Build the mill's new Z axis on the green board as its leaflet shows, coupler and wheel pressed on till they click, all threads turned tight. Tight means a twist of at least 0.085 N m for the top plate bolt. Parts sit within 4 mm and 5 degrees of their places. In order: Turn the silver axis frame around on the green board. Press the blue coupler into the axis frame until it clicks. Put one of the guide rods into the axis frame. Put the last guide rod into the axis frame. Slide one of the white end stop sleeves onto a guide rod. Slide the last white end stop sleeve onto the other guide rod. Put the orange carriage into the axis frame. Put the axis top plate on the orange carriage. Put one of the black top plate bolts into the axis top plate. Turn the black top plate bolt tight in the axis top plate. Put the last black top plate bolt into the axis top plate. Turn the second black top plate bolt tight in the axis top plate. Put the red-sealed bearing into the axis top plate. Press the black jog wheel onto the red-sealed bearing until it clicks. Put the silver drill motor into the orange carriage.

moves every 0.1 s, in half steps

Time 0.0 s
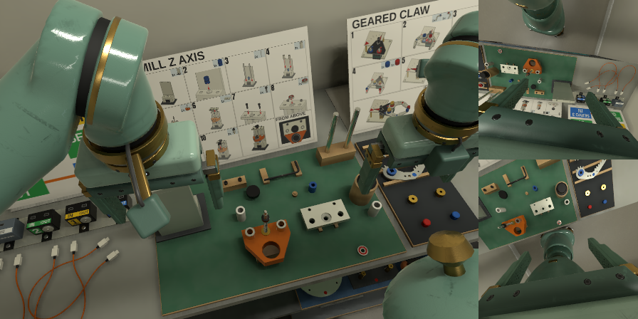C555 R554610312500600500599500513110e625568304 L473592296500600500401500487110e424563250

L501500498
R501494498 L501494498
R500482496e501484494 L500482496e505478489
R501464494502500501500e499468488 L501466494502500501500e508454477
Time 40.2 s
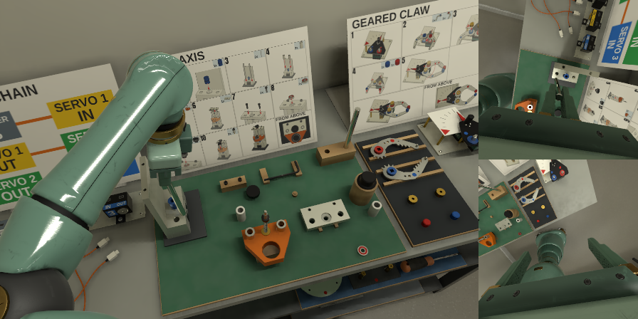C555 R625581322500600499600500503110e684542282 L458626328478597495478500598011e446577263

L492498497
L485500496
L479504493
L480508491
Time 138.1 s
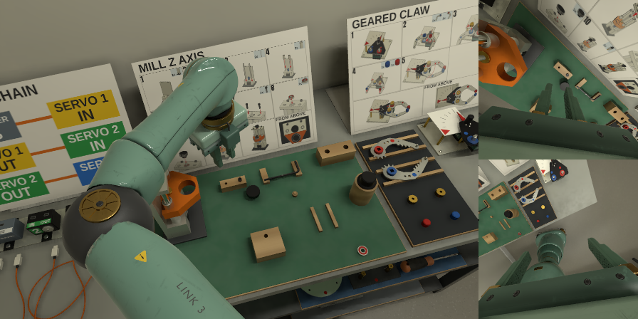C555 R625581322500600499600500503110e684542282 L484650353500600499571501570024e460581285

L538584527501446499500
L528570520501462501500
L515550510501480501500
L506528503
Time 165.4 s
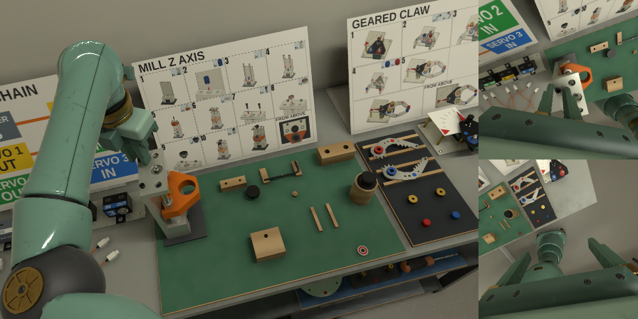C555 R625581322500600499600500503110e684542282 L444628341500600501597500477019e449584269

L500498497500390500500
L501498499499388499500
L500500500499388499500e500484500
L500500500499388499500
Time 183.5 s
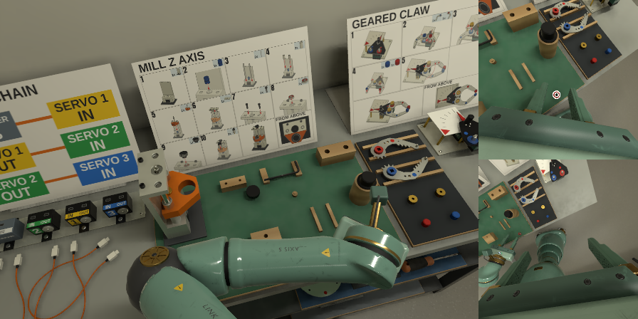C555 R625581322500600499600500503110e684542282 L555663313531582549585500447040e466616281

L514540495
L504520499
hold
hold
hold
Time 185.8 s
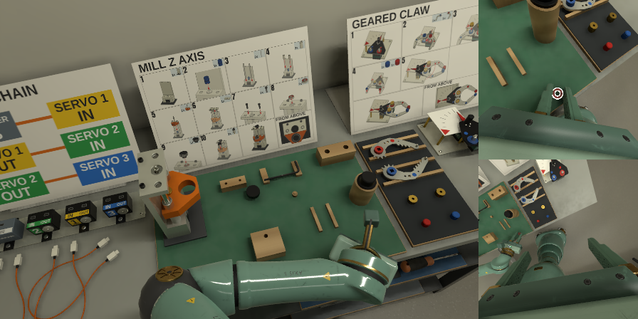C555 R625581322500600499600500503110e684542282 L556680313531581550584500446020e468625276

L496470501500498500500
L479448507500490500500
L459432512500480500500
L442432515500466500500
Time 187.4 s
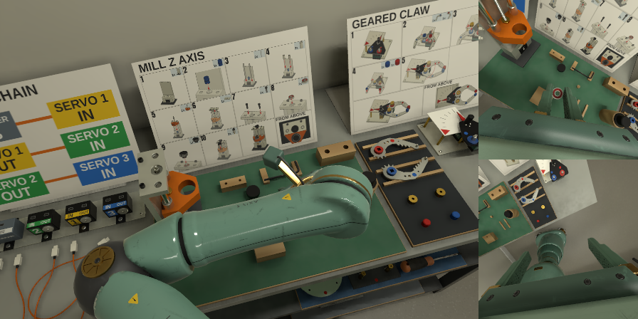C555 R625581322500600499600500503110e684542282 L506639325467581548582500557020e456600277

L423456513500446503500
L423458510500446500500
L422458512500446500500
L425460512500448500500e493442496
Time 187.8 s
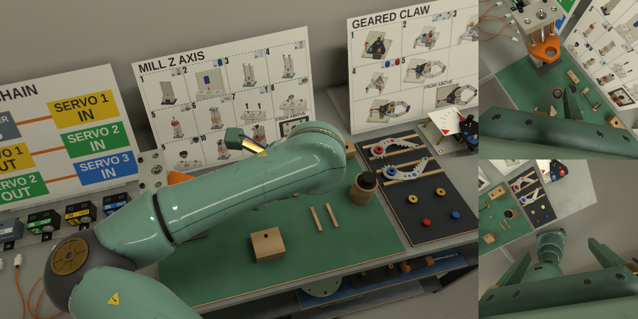C555 R625581322500600499600500503110e684542282 L490630328451581532555500584020e453589277

L425460512500448503500e497436497
L425460512500448503500e500438497
L423462510500448500500e501442496
L425466509500448500500e504450499
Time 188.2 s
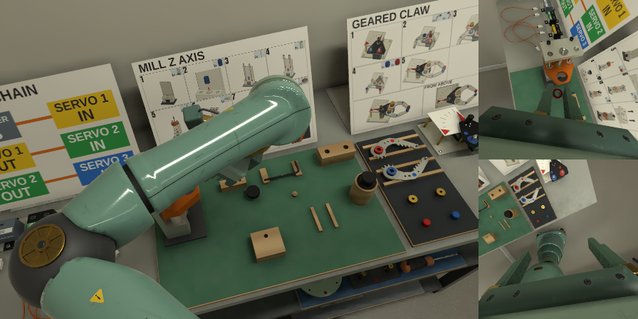C555 R626581322500600499600500503110e684542282 L474622330442581511520501598020e453576276

L425466512500448500500e506454500
Re500500500 L422468514501450501500e508462503
L421474513501458501500e510470504
L429490513501472501500e504490504
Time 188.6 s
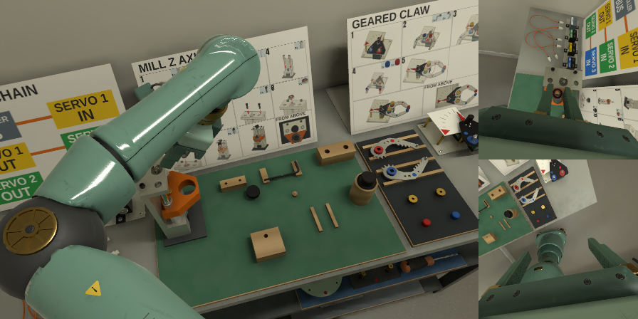C555 R625581322500600499600500503110e684542282 L458616333442581490484501599020e454568276

L445508512500486500500
L469524505
L490528501
L500518500
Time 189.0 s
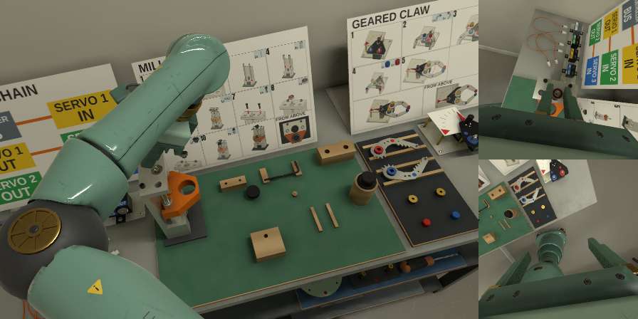C555 R625581322500600499600500503110e684542282 L450620335443581486478501597020e454571276

L501506499501500501500
L501500499
L501500499500500500500
hold
hold
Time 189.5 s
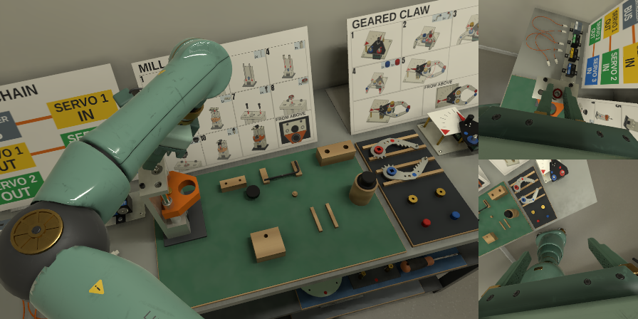C555 R625581322500600499600500503110e684542282 L450621335443581486478500597020e454571276

L501504501
L503510500
L503514500
L503514500
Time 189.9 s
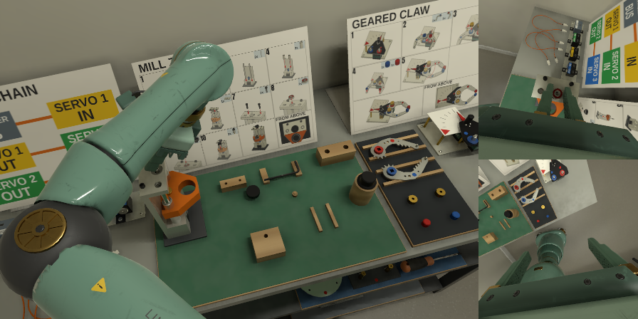C555 R625581322500600499600500503110e684542282 L451623335443581486478501597020e454572276

L501514499
L500512500
L499510499
L499508499
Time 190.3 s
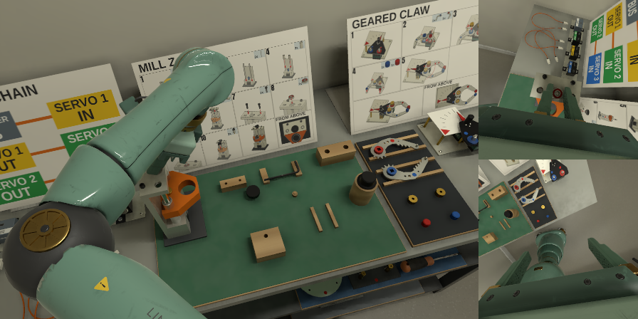C555 R625581322500600499600500503110e684542282 L451625335443581486478501597020e454573277

L499508499
L499508499
L500510500
L500508500
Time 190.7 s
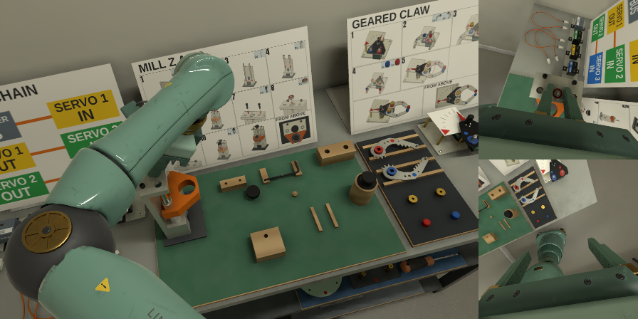C555 R625581322500600499600500503110e684542282 L451627335443581486478501597020e454574277

hold
hold
hold
L499504499500500500512
hold
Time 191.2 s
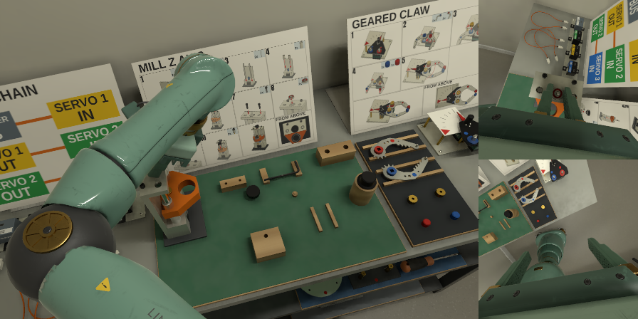C555 R626581322500600499600500503110e684542282 L451627335442581487478500597020e454574277

hold
hold
L500500497
L500494497
L499488499
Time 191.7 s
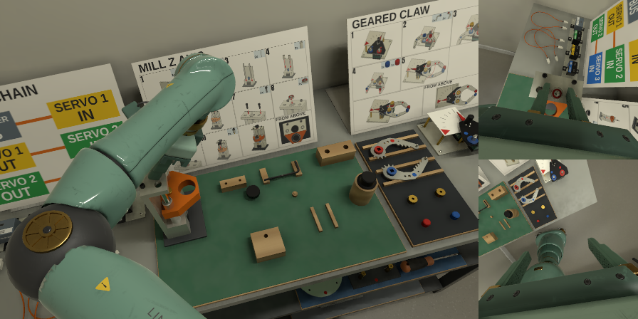C555 R625581323500600499600500503110e684542282 L451627335443581487478500597032e454574277

L500484500
L501488499
L501494499
hold
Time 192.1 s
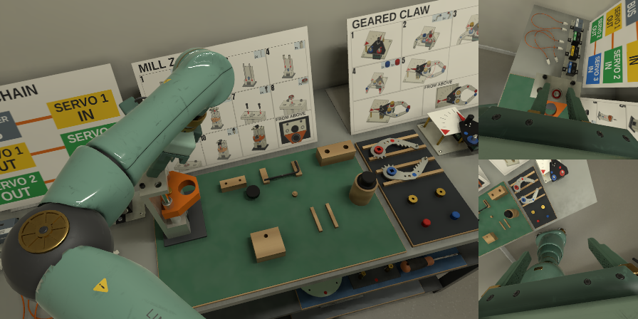C555 R625581322500600499600500503110e684542282 L451625335443581487478500597032e454573276

hold
L507488502
L517478503500502500524
L537474509499510499500
L554480515499522496500
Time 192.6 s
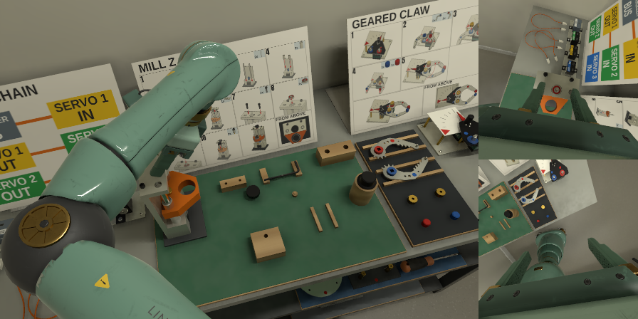C555 R625581322500600499600500503110e684542282 L453622336443581487479500598050e455571278

L568502524500542492500
L573530527500558489500
L573552527499568487500
L570560527499570487500
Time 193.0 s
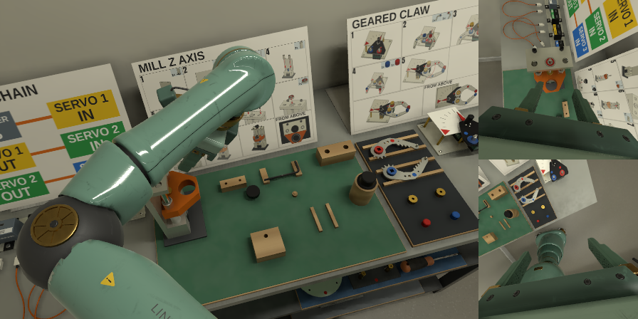C555 R625581322500600499600500503110e684542282 L469626341448585508518502598056e455576279

L568566524497570486500
L565570521496570487500
L561572519495570489500
L558574519495572489500
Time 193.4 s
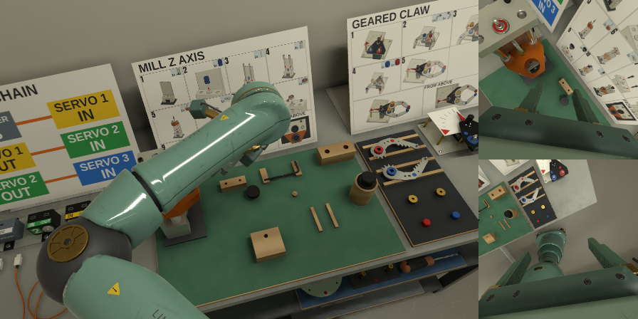C555 R625581322500600499600500503110e684542282 L483641346464589527563502578056e454586278

L555578516492572489500
L551580512490570490500
L544580511492564494500e504532499
L535576508493556496500e506530500
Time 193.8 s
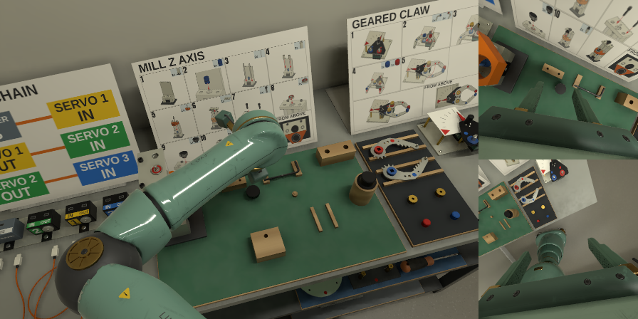C555 R625581322500600499600500503110e684542282 L493657349485593533592501538056e455594277

L523560503496536496500e506522503
L511542500497516497500e503518500
L503522500e501510499
hold
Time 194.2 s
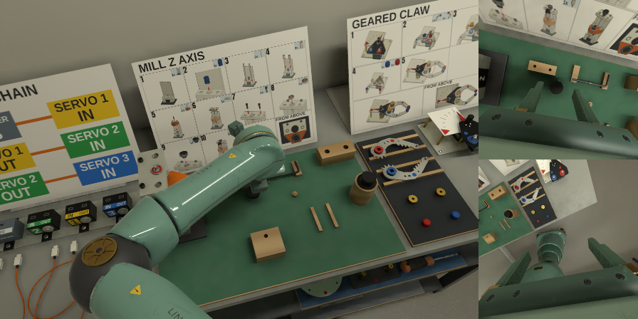C555 R625581323500600499600500503110e684542282 L497666350492594532597500523056e456598278

hold
hold
L499508499
L499518499503502500500
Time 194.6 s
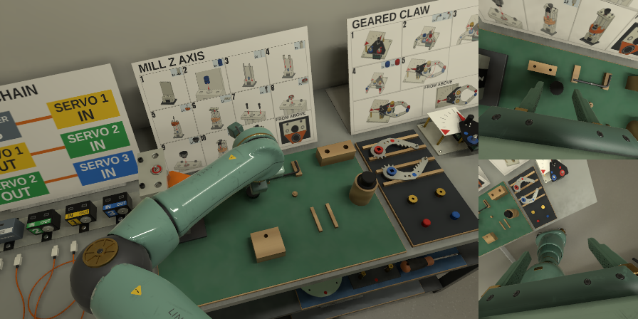C555 R625581322500600499600500503110e684542282 L497668350492594532597500523056e456598278

L500534497
L497546497
L499544499
L499532499
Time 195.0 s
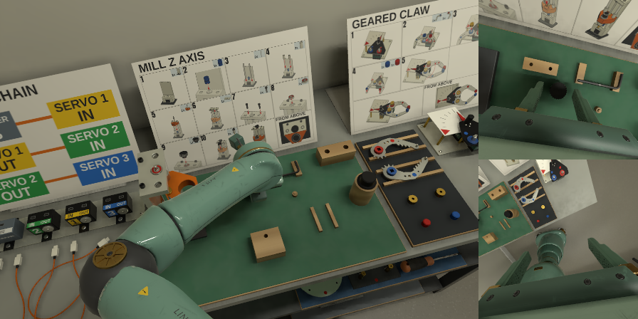C555 R625581322500600499600500503110e684542282 L496676349493594533598500522056e457602278

L500522497
L501516499
L501510499
hold
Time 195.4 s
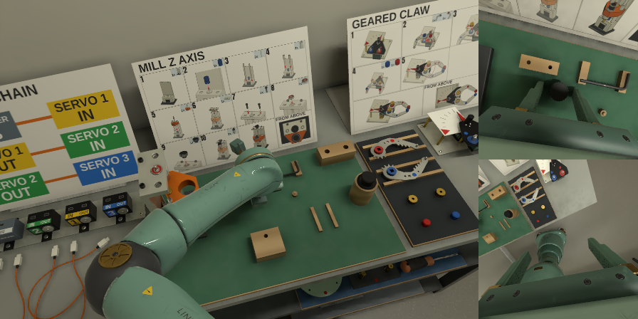C555 R625581322500600499600500503110e684542282 L496680349493594533598500522056e458604278

hold
L500498500500500500460
L500498500500500500460
L500498500500500500460
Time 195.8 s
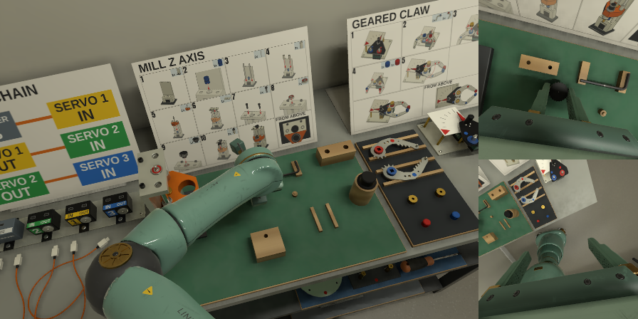C555 R625581322500600499600500503110e684542282 L496679349493594533598500522032e458604278

L500498500500500500490
L500498500500500500490
L500498500500500500490
hold
hold
L500500497
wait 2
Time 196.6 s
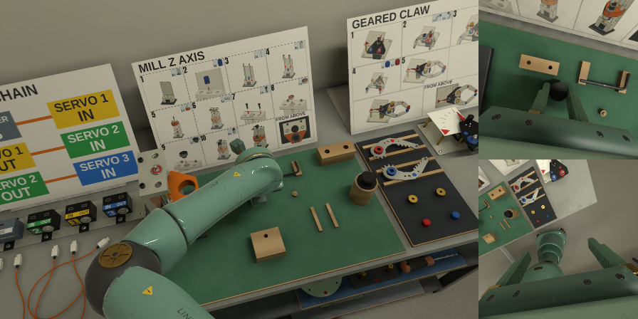C555 R625581322500600499600500503110e684542282 L496679349493594533598500522032e458604278

hold
L500486500
L500470500501498501500
L494446497500488500500
L487428496500476500500
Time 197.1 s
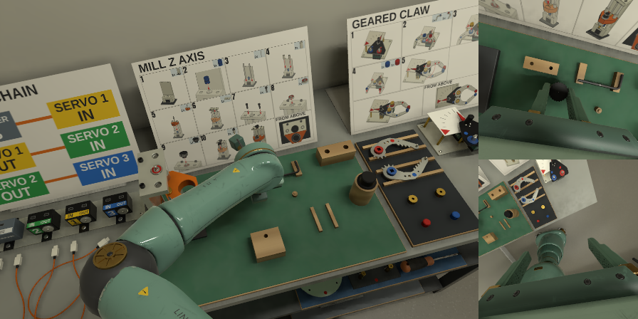C555 R625581322500600499600500503110e684542282 L496674349491594533597500525032e457602278

L479418495500464500500
L473420493500454500500
L468422490499450501500
L463426488497448500500
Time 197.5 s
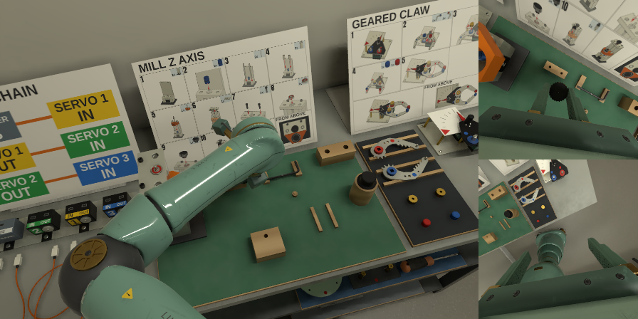C555 R625581322500600499600500503110e684542282 L491657348482594530585500552032e455594277

L461428488497448500500
L459430487499448501500
L455430485499448501500
L452430485499448501500
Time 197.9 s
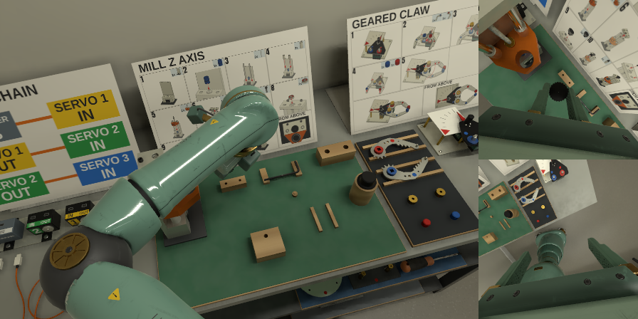C555 R625581322500600499600500503110e684542282 L484645346474594522564500577032e453587277

L451432484500448500500e496456496
L449436482500448500500
L448436481497448500500
L447438479497448500500
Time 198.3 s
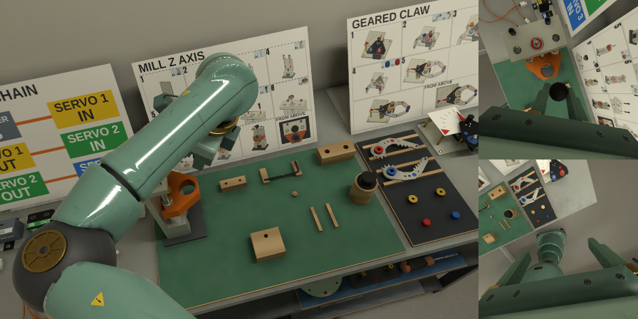C555 R625581322500600499600500503110e684542282 L472629342467594509528500596032e452579275

L445440481499448501500
L442442481499448501500
L440448478500452500500
L440458478500458500500
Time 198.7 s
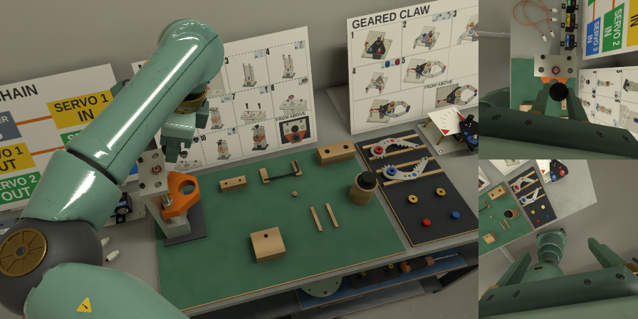C555 R625581323500600499600500503110e684542282 L460618338466594497492501600032e452572273

L449484482499470501500
L465510490499484501500
L480524494
L493526498
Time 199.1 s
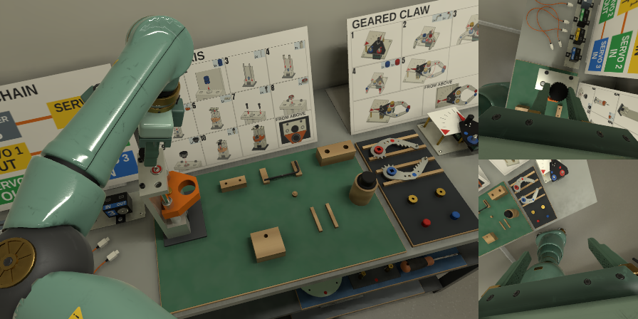C555 R625581323500600499600500503110e684542282 L452618336467594491478501597032e450573271

L500518497
L501506499
hold
hold
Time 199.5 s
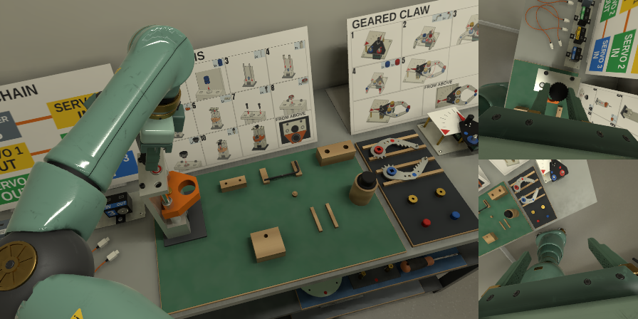C555 R625581322500600499600500503110e684542282 L452621335467594491478501597032e450574271

L501504499503500500500
L503508500
L501512499
L501512499
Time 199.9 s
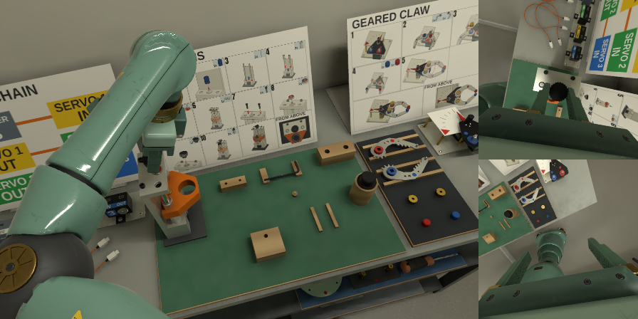C555 R625581322500600499600500503110e684542282 L452623335467594493478500597032e450575271

L500510500
L500510500
L500510497
L500512497
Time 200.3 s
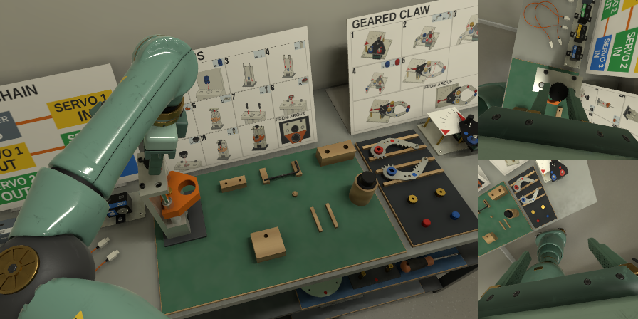C555 R626581322500600499600500503110e684542282 L452624335466594493478500597032e450575271

hold
hold
hold
hold
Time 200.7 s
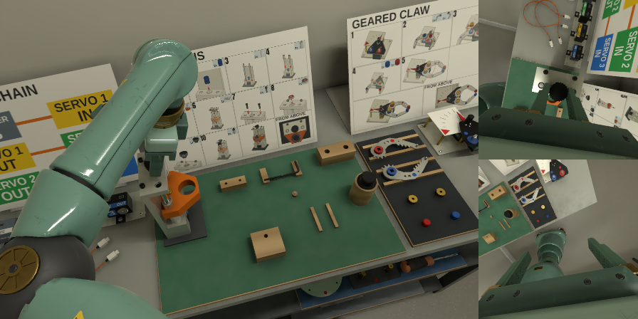C555 R625581322500600499600500503110e684542282 L452625335467594493478500597032e450576270

L500502500
L500506500
L500508500
L500512500
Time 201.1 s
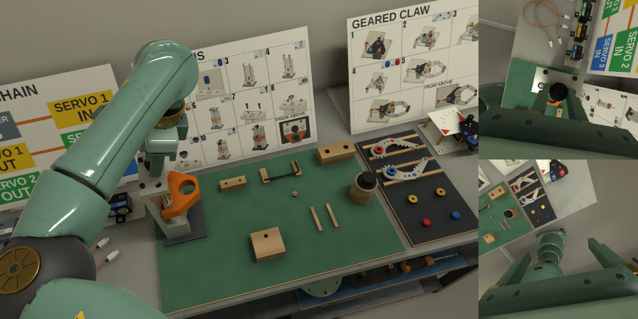C555 R626581322500600499600500503110e684542282 L452625335466594493478499597032e450576271

L500516500
L500518500
hold
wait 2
L500510500
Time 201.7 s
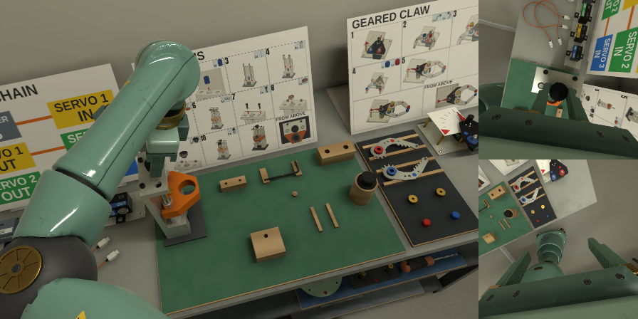C555 R626581322500600500600500503110e684542282 L452626335466594493478499597032e450576271

L500504500
L500498500
L500494500
L500492500
